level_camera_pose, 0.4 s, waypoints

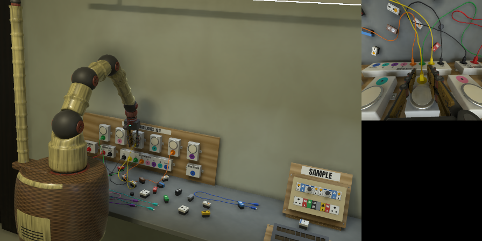R -246 771 2089, 9 97 22, -94 0 34, 33. Base. Camera 968, 2 27 96, 100 -8 0
R438693772509597522406500534033 B500500500

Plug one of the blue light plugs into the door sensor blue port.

R435673765509597522406500535033
